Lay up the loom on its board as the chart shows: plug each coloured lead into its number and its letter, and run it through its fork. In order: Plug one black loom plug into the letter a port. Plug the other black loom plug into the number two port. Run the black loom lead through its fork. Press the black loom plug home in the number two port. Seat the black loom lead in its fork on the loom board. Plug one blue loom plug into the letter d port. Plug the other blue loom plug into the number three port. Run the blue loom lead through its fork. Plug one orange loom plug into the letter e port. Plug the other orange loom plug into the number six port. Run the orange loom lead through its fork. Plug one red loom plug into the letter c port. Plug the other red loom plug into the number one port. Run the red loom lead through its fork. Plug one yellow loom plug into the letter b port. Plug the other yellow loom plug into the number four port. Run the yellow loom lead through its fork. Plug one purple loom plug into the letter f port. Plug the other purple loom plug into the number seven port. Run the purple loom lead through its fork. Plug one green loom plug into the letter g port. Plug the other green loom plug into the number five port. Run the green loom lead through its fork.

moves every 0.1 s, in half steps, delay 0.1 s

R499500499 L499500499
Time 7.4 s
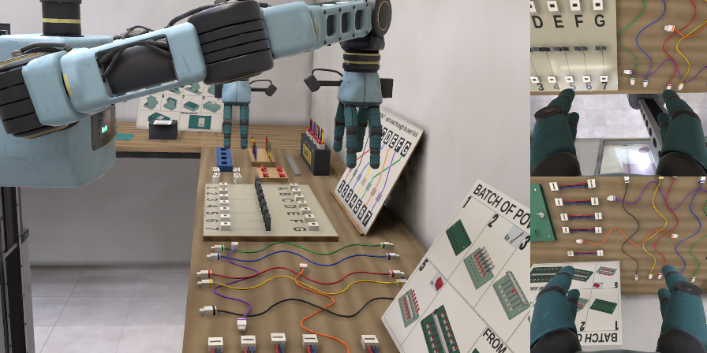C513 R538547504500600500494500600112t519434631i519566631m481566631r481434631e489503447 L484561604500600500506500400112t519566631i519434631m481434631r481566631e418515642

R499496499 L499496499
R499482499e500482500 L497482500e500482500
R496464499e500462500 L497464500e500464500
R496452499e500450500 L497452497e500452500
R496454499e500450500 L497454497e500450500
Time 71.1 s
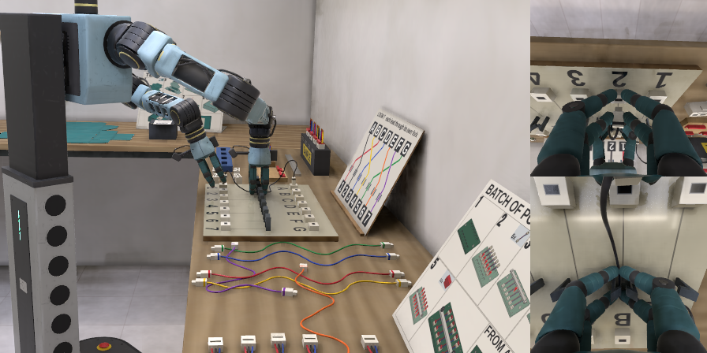C513 R497617700500600500491500600000t519493630i519508630m481509630r481492630e482541628 L467609699541591504490501599004t518510631i519490631m481486632r481513632e391552753

L500494500498498526500m500518492r500483493
L500494500498500526500r500483492
L500494500498500526500m500519492r500482492
L500494500496500524500m500519491
L499496499496500521500m500520491r500481491
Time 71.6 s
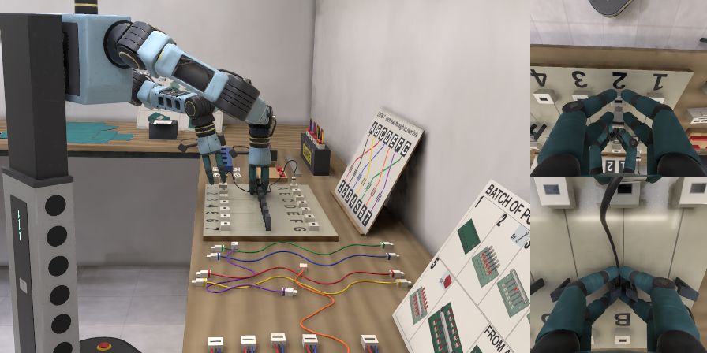C513 R497617700500600500491500600000t519493630i519508630m481509630r481492630e482541628 L467608699523597501490501599004t518510631i519490631m481487632r481513632e395549748

L499506501498500514500m500521491
L499514501m500521490r500480491
L497518500m500522490
L497516500r500479490e504496498
L497512500m500523489e504494501
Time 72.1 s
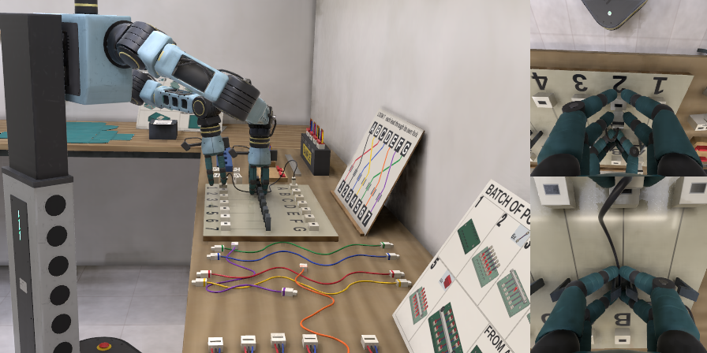C513 R497617700500600500491500600000t519493630i519508630m481509630r481492630e482541628 L467610699514599500489502599004t518510631i519490631m481487632r481513632e397548744

L499508499r500478489
Lm500524489
Lm500524488r500477489
Ri500487494 Lm500525488
Lr500476488
Lm500526487
L497502500r500475488
L497506500m500527486r500475487
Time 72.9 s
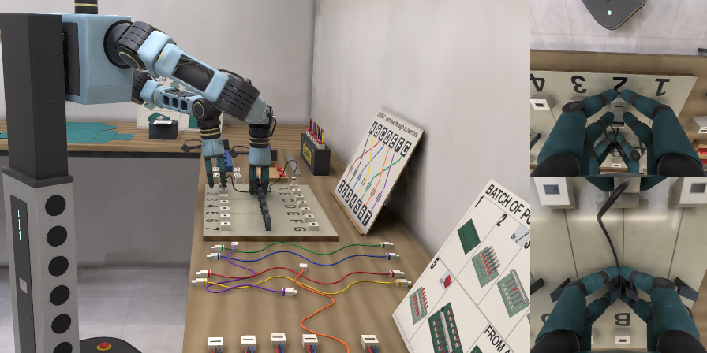C513 R497617700500600500491500600000t519493630i519508630m481509630r481492630e482541628 L467611699515599500489502599004t518510631i519490631m481487632r481513632e398547744

L497508500r500474487e504494501
L497512500e507490501
L499512501m500528485r500473486e509488503
L499516501e506492500
L499518501m500529485r500472485e506496497
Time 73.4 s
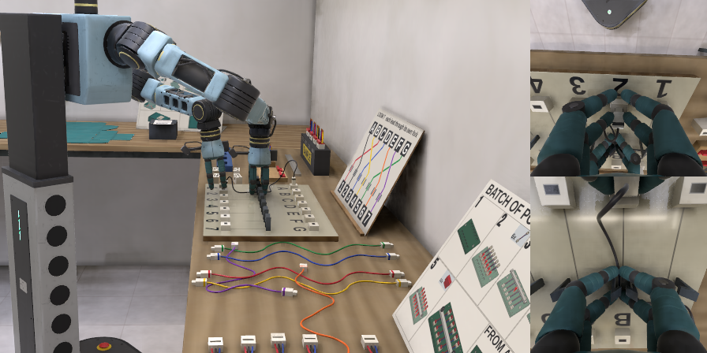C513 R497617700500600500491500600000t519493630i519508630m481509630r481492630e482541628 L467612699515599500489502599004t518510631i519490631m481487632r481513632e399546745

hold
L496516502m500530484r500471485
hold
hold
Lm500531483r500470484
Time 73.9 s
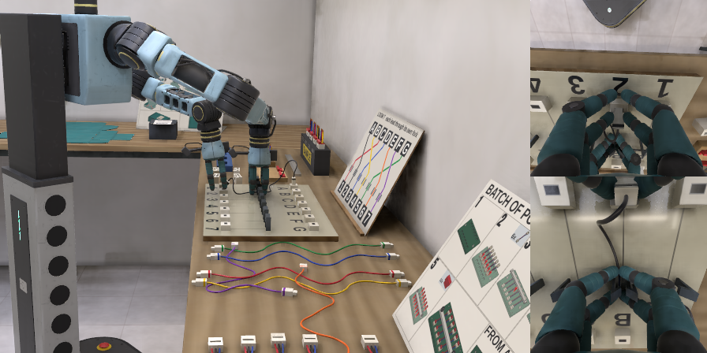C513 R497617700500600500491500600000t519493630i519508630m481509630r481492630e482541628 L467613699516599500489502599004t518510631i519490631m481487632r481513632e399545745

Rt500498500i500496498m500502501r500497501
Rt500485501i500514501m500513502r500486502 L492512500503502500500m500532483
Rt500483501i500516501m500515502r500484502 L492508500504504496500m500532482r500469483
Rt500485501i500514501r500486501 L490508499504506493500
Rt500493500i500504500m500509500r500491500 L490508499503504494500m500533482r500468483
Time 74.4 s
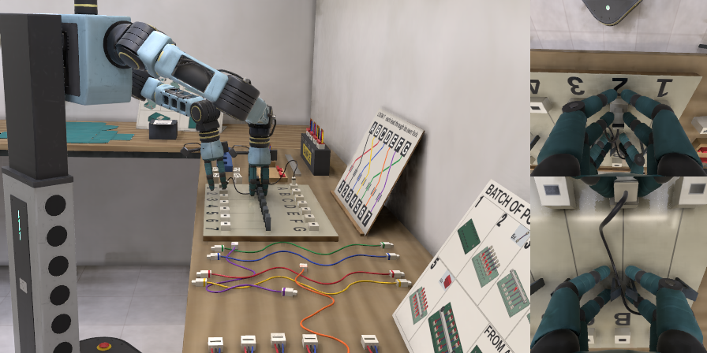C513 R497617700500600500491500600024t519479631i519519631m481519631r481481631e483541628 L467613699518598501491501600004t518510631i519490631m481487632r481513632e399545746

Rt500499500m500505500 L490508499501502496500m500533481r500468482
Rt500507499i500491498m500491498r500510498 L490508499501500496500m500533481r500467482
Rt500516495i500479492m500476492r500524492 L490508499501500496500m500534481r500466481
Rt500523491i500469485m500465484r500535484 L490508499500500494500m500534480
Rt500498501i500506502m500505502r500495502 L490508499r500465480
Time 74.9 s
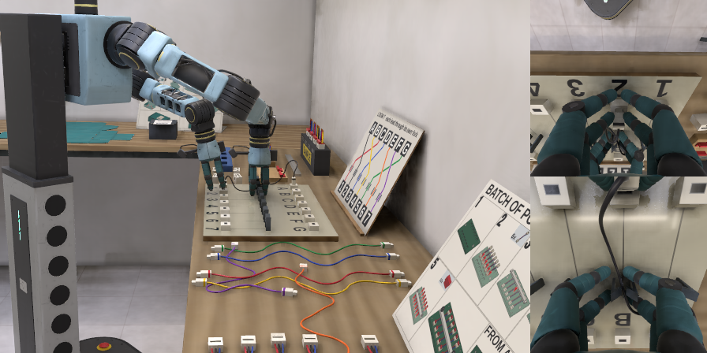C513 R497617700500600500491500600006t519486628i519509627m481509627r481491627e483541628 L466613699524597502492500600004t518510631i519490631m481488632r481513632e398546748

Ri500516506m500516505 Lm500534480
R499480499t500488505i500519507m500515505 Lm500535479r500464479
R500454500t500495502i500509503m500507502
R501430501t500499501i500502501 Lr500464478
R504418501 Lm500536478r500463478
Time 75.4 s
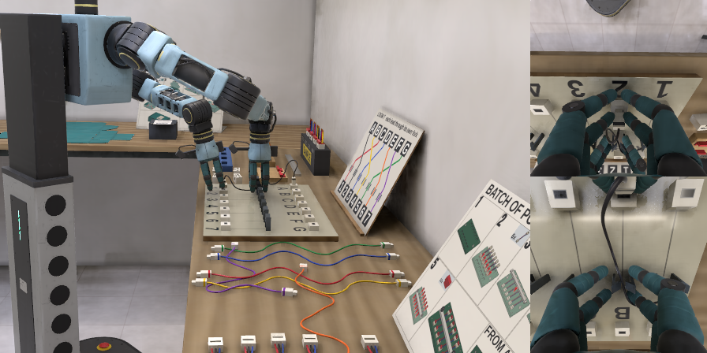C513 R497612700500600500491500600026t519479631i519521632m481520631r481481631e483540628 L466613699525597502492500600004t518510631i519490631m481488632r481513632e397546750

R511410500i500499499e511464491
R518402501t500501499e513462495 Lr500463477
R523398502
R526396502
R520420502
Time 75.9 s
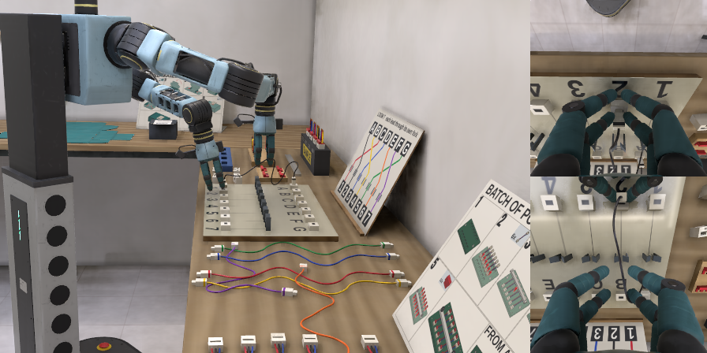C513 R501592700500600500491500600023t519480631i519520631m481520631r481481631e485532626 L466613699525597502492500600004t518510631i519490631m481488632r481513632e397546750

R510456501 Lm500536477r500463476
R503486500
hold
hold
Lr500462476
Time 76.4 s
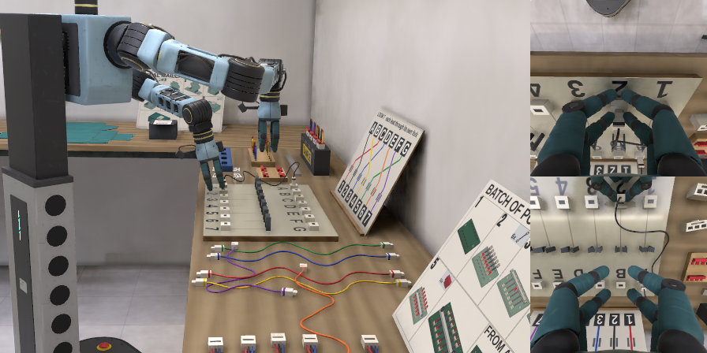C513 R504584701500600500491500600023t519480631i519520631m481520631r481481631e486530626 L466613699525597502492500600004t518510631i519490631m481488632r481513632e397546750

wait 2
Lr500462475
Lt500495500i500504500m500524488r500475487
L496504499m500508497r500491496
L497500500500500497500t500495500i500504501m500504499r500496499
L500500500500500492500t500498499i500502499m500506498r500493498
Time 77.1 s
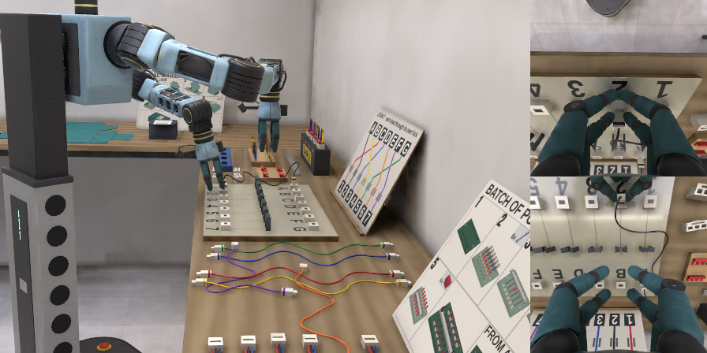C513 R503584701500600500491500600023t519480631i519520631m481520631r481481631e486530626 L466613699525597502492500600000t518507631i519492631m481487632r481514632e397546750

L500500500501500484500
L500502500501500482500
L499504501501500482500
L499504501501500487500t500499499
hold
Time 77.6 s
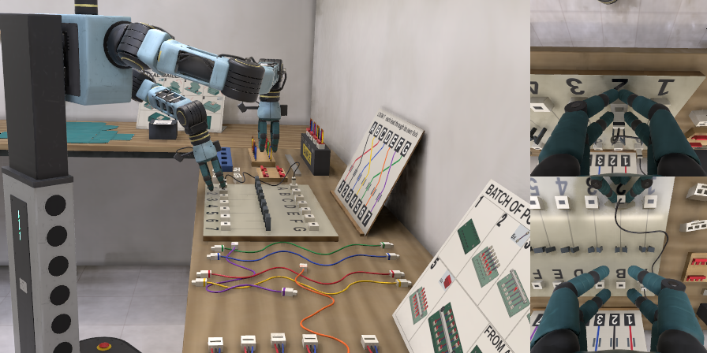C513 R503584701500600500491500600023t519480631i519520631m481520631r481481631e486530626 L466613699535594503492500600000t518506631i519493631m481487632r481515632e396547752

hold
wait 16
L500502500
hold
L500504500
L500504500
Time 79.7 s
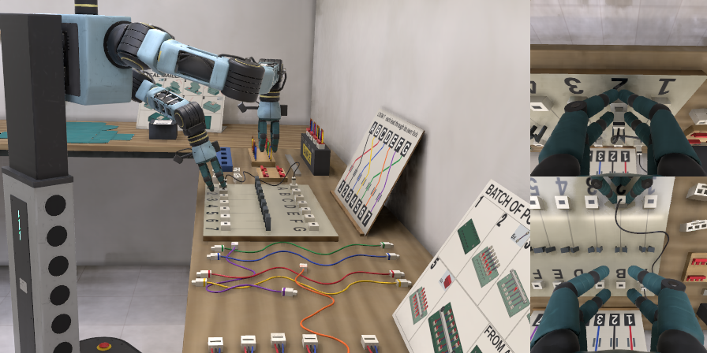C513 R503584701500600500491500600023t519480631i519520631m481520631r481481631e486530626 L467613699538593503492500600000t518507631i519493631m481487632r481515632e395547753

L497504500502500504500
L496502499500500508500
L494502500499500513500
L493500499498500514500
hold
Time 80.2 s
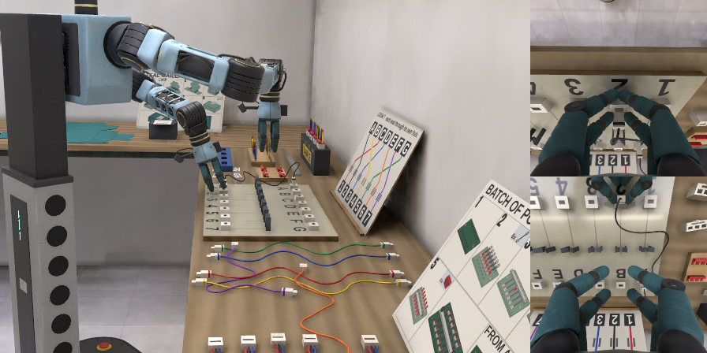C513 R504584701500600500491500600023t519480631i519520631m481520631r481481631e486530626 L466613699534594503492500600000t518507631i519493631m481487632r481515632e396547751

L496502499500500506500
L497502500
hold
hold
hold
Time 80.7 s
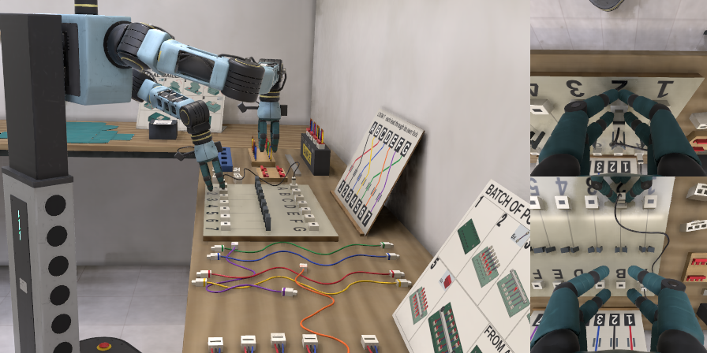C513 R503584701500600500491500600023t519480631i519520631m481520631r481481631e486530626 L466613699529596502492500600000t518507631i519493631m481487632r481515632e396547750

Lt500499500m500506498r500493498
Lt500501500i500499500m500505498r500494498
Lt500503500i500498500m500504498r500495498
Li500497500m500504498
hold
Lm500506498r500494498
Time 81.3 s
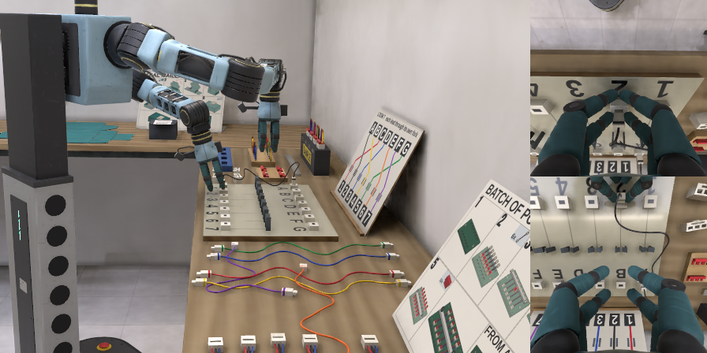C513 R504584701500600500491500600023t519480631i519520631m481520631r481481631e486530626 L466613699529596502492500600002t518509631i519491631m481486632r481515632e396547750

Lr500493498
L499502499m500507498r500492498
L500502500m500508498r500491497
Lm500509498r500490497
hold
Lm500510497r500489496
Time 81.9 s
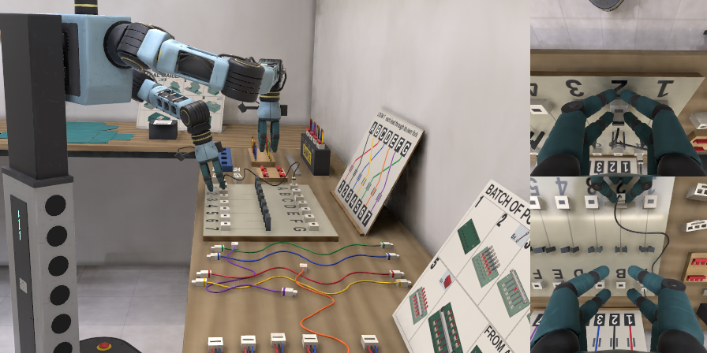C513 R503584701500600500491500600023t519480631i519520631m481520631r481481631e486530626 L466613699529596502492500600004t518510631i519490631m481486632r481514632e397547750

Lm500511496r500489496
L500502500r500488496
Lm500512496r500487496
Lm500513495r500487495
Lr500486495
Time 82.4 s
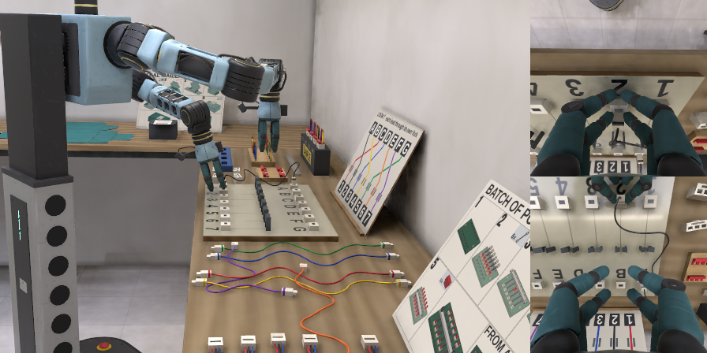C513 R503584701500600500491500600023t519480631i519520631m481520631r481481631e486530626 L466613699529596502492500600004t518510631i519490631m481486632r481514632e397547750

Lm500514494
Lm500515494r500485494
Lr500484494
Lm500516493r500484493
Lr500483493
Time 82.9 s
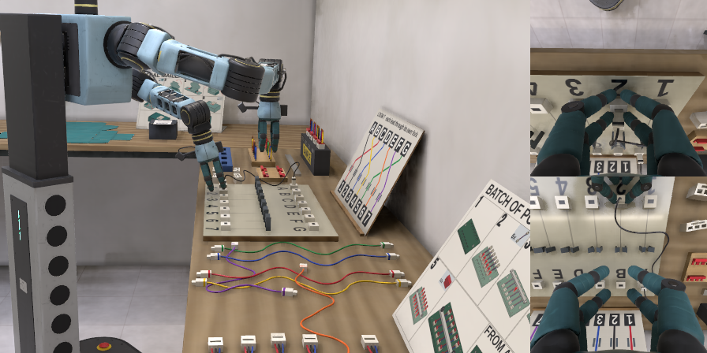C513 R503584701500600500491500600023t519480631i519520631m481520631r481481631e486530626 L466613699529596502492500600004t518510631i519490631m481487632r481513632e397547750

L497504500500500497500m500517493
L496504499500500494500r500482492
Lm500518492r500481492
L497506500m500519492
Lr500480491
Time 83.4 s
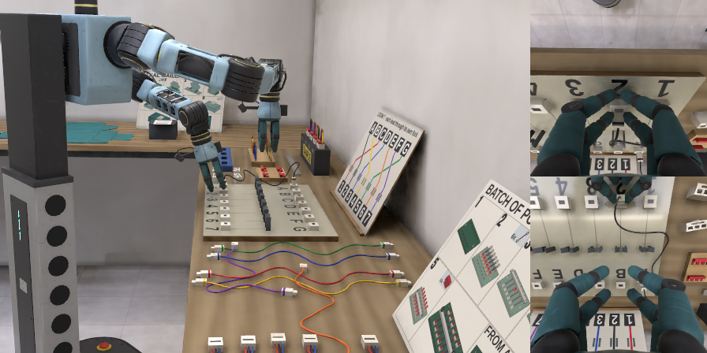C513 R503584701500600500491500600023t519480631i519520631m481520631r481481631e486530626 L466614699532595502492500600004t518510631i519490631m481487632r481513632e396547751

Lm500520491
Lr500479490
Lm500521490
Lr500478489
Lm500522489
Lr500477489
Lm500523489
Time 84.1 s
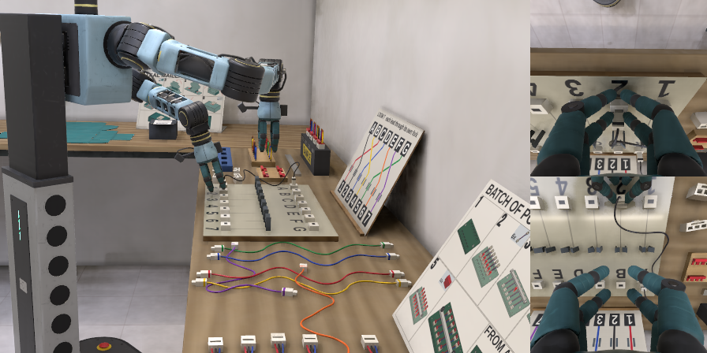C513 R503584701500600500491500600023t519480631i519520631m481520631r481481631e486530626 L466614699532595502492500600004t518510631i519490631m481487632r481513632e396547751

Lr500476488
Lm500524488
hold
Lm500525487r500475487
L499506501
L499510501m500526487r500474487
L499514501r500474486
L499518501500500500500m500527486r500473486
L499522501
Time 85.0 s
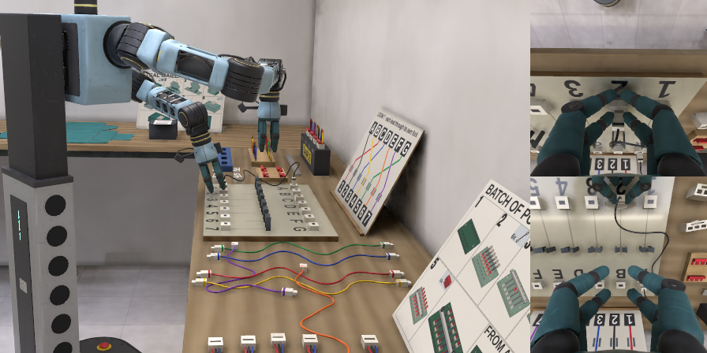C513 R503583701500600500491500600023t519480631i519520631m481520631r481481631e486530626 L466614699532595502492500600004t518510631i519490631m481487632r481513632e396547751

L499522501r500472485
L499522501m500528485
L499522501500500503500m500529485r500472485
Lr500471485
Lm500530484
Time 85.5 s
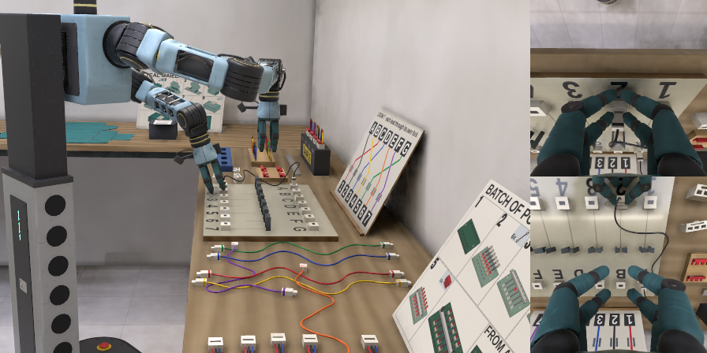C513 R503583701500600500491500600023t519480631i519520631m481520631r481481631e486530626 L466615699534594503492500600004t518510631i519490631m481487632r481513631e396548751

hold
Lm500531483r500470485
hold
Lr500469484
L499522501m500532482
L499524501r500468484
L499526501m500533481
hold
L499528501m500534480r500467483
hold
Lr500466483
Lm500535479
hold
Lm500536478
Lr500466483
Lm500537478r500466484
L499522501m500537477
L499516501
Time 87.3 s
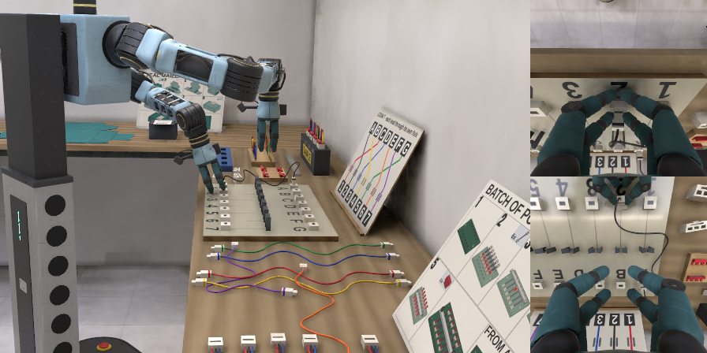C513 R503583701500600500491500600023t519480631i519520631m481520631r481481631e486530626 L466615699535594504492499600004t518510631i519490631m481487632r481512632e396548751

L500514500
hold
hold
L500512500r500466482
L500508500
Lm500537476r500466481
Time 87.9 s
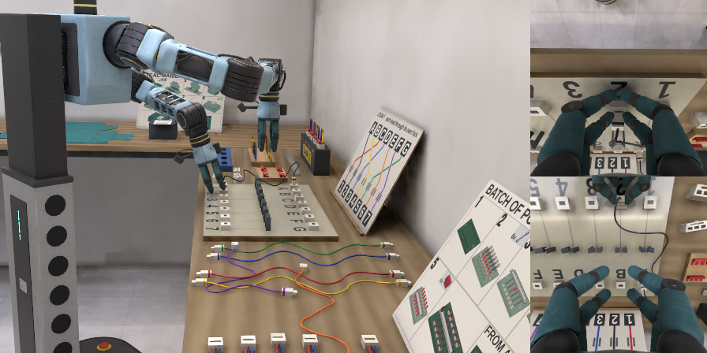C513 R503583701500600500491500600023t519480631i519520631m481520631r481481631e486530626 L466614699533594503492499600004t518510631i519490631m481487632r481512632e396548751

L499508501
Lm500537476r500465480
hold
Lr500465479
Rm500499500
R492508500499500507500t500504499i500493498m500492498r500508498 Lm500537475r500464478
R483514500499500516500t500502500i500497500m500498500r500502500
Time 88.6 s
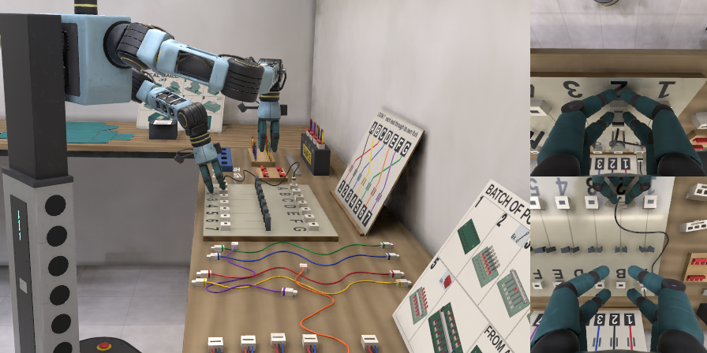C513 R503583701500600500491500600023t519480631i519520631m481520631r481481631e486530626 L466614699533594503492500600004t518510631i519490631m481487632r481512632e396547751

R470524499498500531500t500505499i500491498m500491497r500510497 Lm500538475
R462534499497502541500t500500501i500501501m500501501r500498501 Lr500464477
R455540498497502550500t500503499i500495498m500494498r500506498
R450542500497500552500t500499501i500503501m500504501r500496501 Lr500464476
R450542500497500552500t500499501
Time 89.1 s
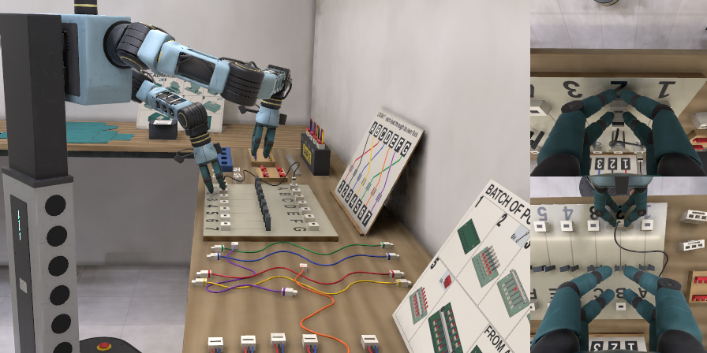C513 R497589700477597498492500600014t519484630i519514630m481513630r481487630e486533629 L466614699533594503492500600004t518510631i519490631m481487632r481512632e396547751

R448542500497500552500 Lr500463476
R450544500497500552500i500502501m500502501 Lr500463475
R452542498497500550500
R459536500497502541500
R470526499496502530500
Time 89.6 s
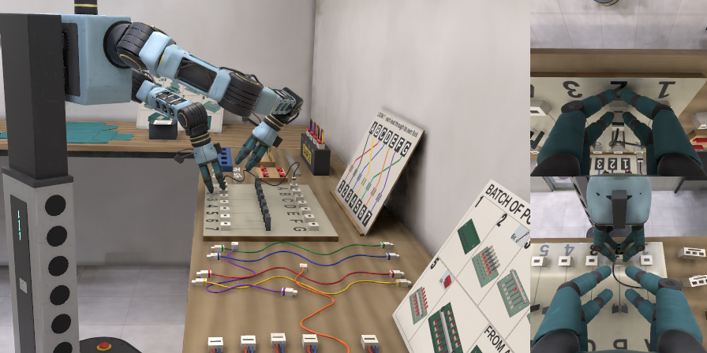C513 R485597700440580495492500600017t519483631i519517631m481517631r481484631e484540636 L466614699533594503492500600004t518510631i519490631m481487632r481512632e396547751

R482516499498500517500
hold
hold
hold
hold
hold
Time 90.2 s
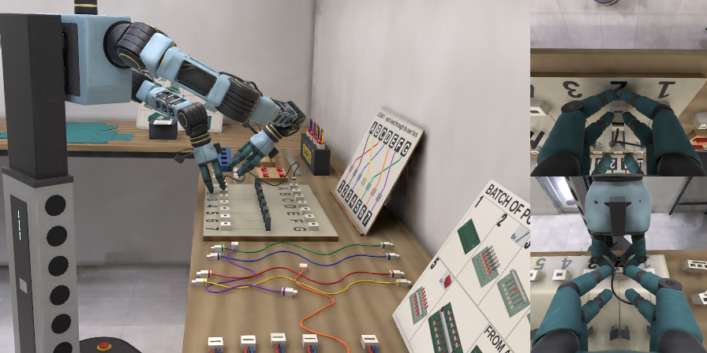C513 R481600700430571494492500600017t519483631i519517631m481517631r481484631e483543639 L466614699533594503492500600004t518510631i519490631m481487632r481512632e396547751

hold
R500502500
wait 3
R486514495
R471524489
R467532488
R473534491
R483534498
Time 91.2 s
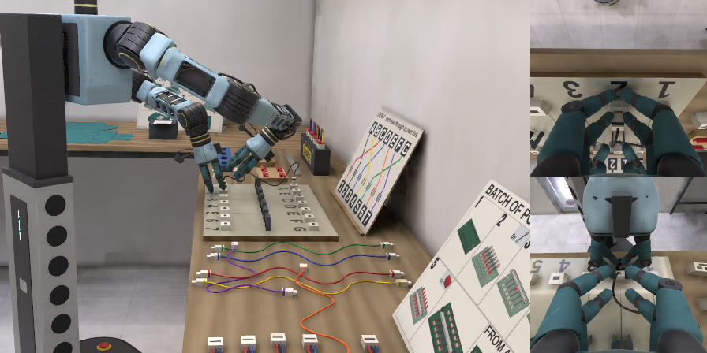C513 R478603699430571494492500600017t519483631i519517631m481517631r481484631e482544637 L466614699533594503492500600004t518510631i519490631m481487632r481512632e396547751

R493530502
R497522503
hold
hold
Lm500538475
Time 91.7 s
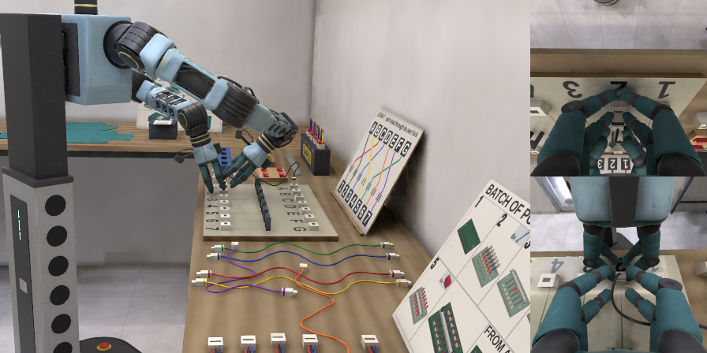C513 R476609699430571494492500600017t519484631i519517631m481517631r481484631e481547638 L466615699533594503492500600004t518510631i519490631m481487632r481512632e396547751

hold
Rt500505500i500495500m500495500r500504501
R499504501
R497506503t500505500i500495500m500495500r500504500
R499508504t500502499i500497499m500497499r500503499
R499508504t500507497i500489496m500489496r500511496
R499510501t500503499i500496499m500496499r500505499
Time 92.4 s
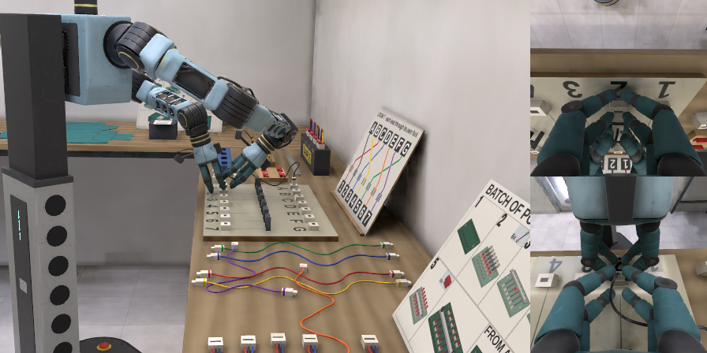C513 R476610699430571494492500600006t519489631i519512631m481512631r481488631e481547638 L466615699533594503492500600004t518510631i519490631m481487632r481512632e396547751

R500510500t500506498i500491496m500491496r500509496
R499512499t500507497i500489495m500490495r500510495
R497512500t500506498i500490496m500491496r500509496
R497512500i500492496m500493497r500507497
Rt500505499i500492497m500494498r500506498
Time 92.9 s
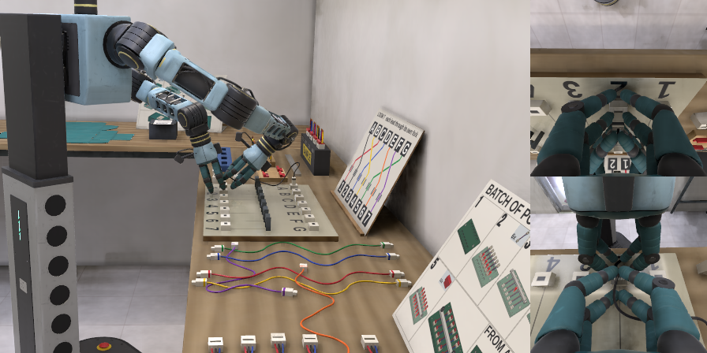C513 R476611700430571494492500600000t519493629i519507629m481506629r481494629e481547639 L466615699533594503492500600004t518510631i519490631m481487632r481512632e396547751

Rt500504499i500493497m500495498
Rt500502500i500495499m500497499r500503499
Ri500496499
Ri500497499m500498499r500502499
Rt499501500i500498500m500499500r500501500
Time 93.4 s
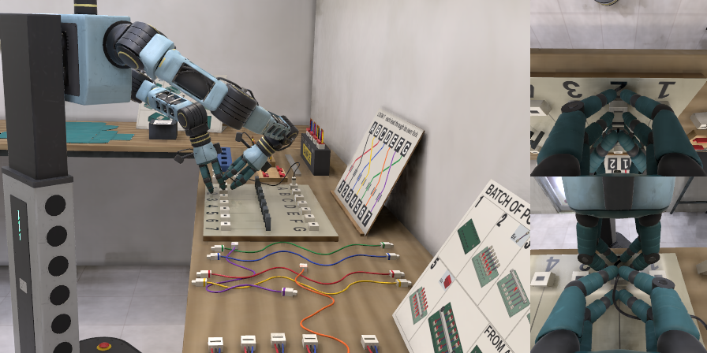C513 R476611700429571494492500600000t519493630i519507629m481506629r481493629e481548639 L466615699533594503492500600004t518510631i519490631m481487632r481512632e396547751

Ri500499500
Ri500500501m500501500r500499500 Lt500509500i500492500m500530479r500471479
Rt500500501i500501501m500501500r500499500 L499504499t500513500i500487500m500524482r500477482
Rt500499501i500502502m500502501r500498501 Lm500522483r500479483
Ri500502501 Lt500506500m500520486r500481486
L497498500m500518488r500482488
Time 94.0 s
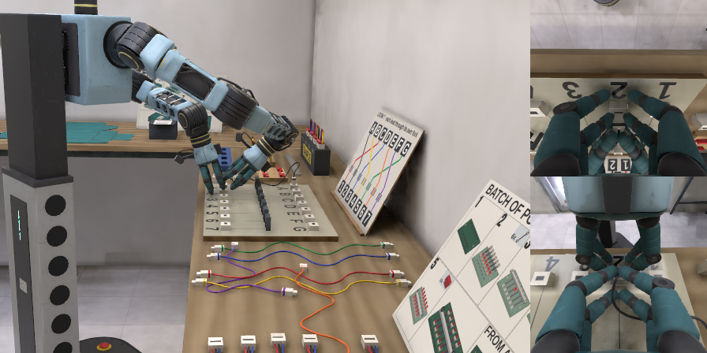C513 R476611700429570494492500600000t519491631i519507629m481508630r481492630e481548639 L466615699532595503492500600025t518521631i519480631m481487629r481513629e396548751

Lm500516490r500483489
Lm500514492r500484491
Lm500513493r500486492
Lm500511494r500487493
Lm500510495r500489494
Lm500508496r500490495
Lm500507497r500492496
Lm500505498r500493497
Lm500503499r500495498
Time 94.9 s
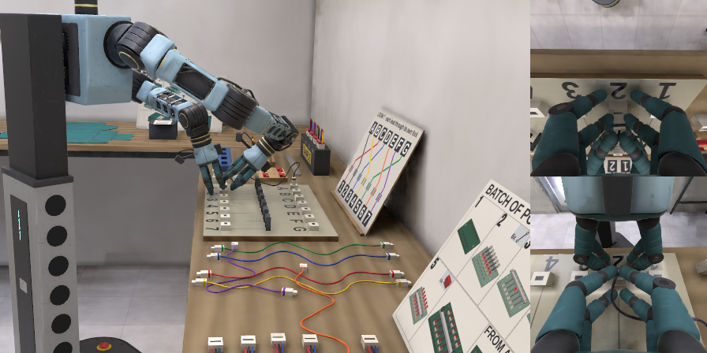C513 R476611700429571494492500600001t519491631i519508629m481509631r481491631e481548639 L466615699532595503492500600029t518523631i519477631m481486628r481515628e396548751

Lm500502500r500496499
Lm500500501r500498499
Lm500499501r500499500
Lm500497502r500500501
Lm500496502r500502501
Lm500494501r500503501
Lm500494501r500504501
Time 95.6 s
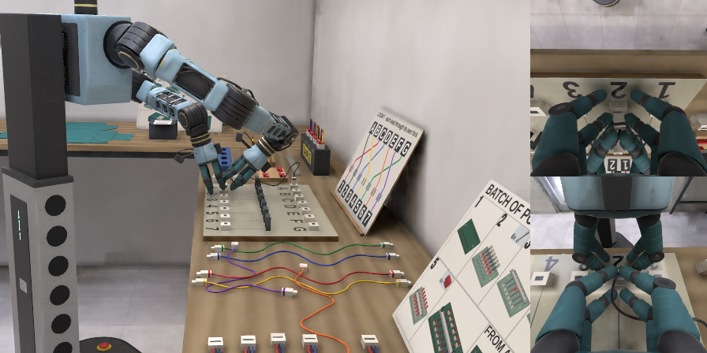C513 R476611700429571494492500600001t519491631i519509629m481509631r481491631e481548639 L466615699532595502492500600029t518523631i519477631m481482630r481517629e396548751

Lr500505501
Lr500505501
Ri500500501
hold
hold
